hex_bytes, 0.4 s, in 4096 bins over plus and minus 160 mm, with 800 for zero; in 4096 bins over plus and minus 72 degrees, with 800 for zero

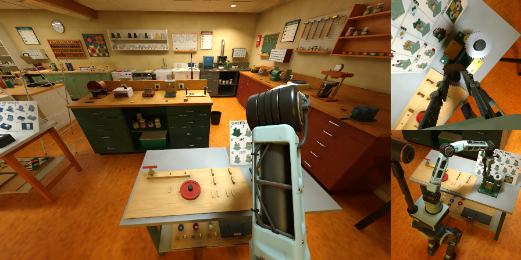R 397 462 502, -1 100 0, 81 1 -58, 40. Base. Camera 677, 0 54 84, 100 0 0

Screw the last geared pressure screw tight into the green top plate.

7FE7FE7FF7FC7F52D7B5B800800800
